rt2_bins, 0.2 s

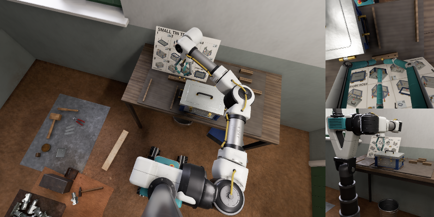R 663 64 146, -3 5 -100, 64 77 2, 28, tips 0 -20 199, 18 10 200, -18 10 200. Base. Camera 45 12 1050, 34 11 -93, 29 -96 0

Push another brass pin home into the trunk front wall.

0 131 134 107 124 127 136 215 128 128 128 128 128 128 128 128 128 128 128 128
